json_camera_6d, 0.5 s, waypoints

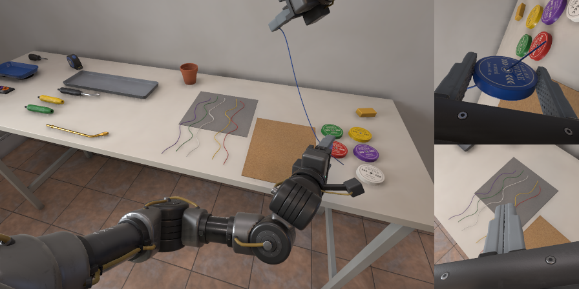R 134 -274 519, -44 8 89, 78 -45 43, 0. L 274 22 565, 62 -43 66, 11 87 47, 69. Camera 515, 0 -73 -69
{"right": {"position": [0.134, -0.274, 0.519], "rotation": [-0.435, -0.890, -0.135, 0.784, -0.448, 0.430], "gripper": 0.000}, "left": {"position": [0.274, 0.022, 0.565], "rotation": [0.780, 0.222, -0.586, 0.107, 0.875, 0.473], "gripper": 0.069}}

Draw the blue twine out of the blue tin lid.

{"right": {"position": [0.110, -0.367, 0.492], "rotation": [-0.245, -0.902, -0.355, 0.828, -0.385, 0.408], "gripper": 0.000}, "left": {"position": [0.274, 0.021, 0.565], "rotation": [0.779, 0.222, -0.586, 0.107, 0.875, 0.473], "gripper": 0.060}}
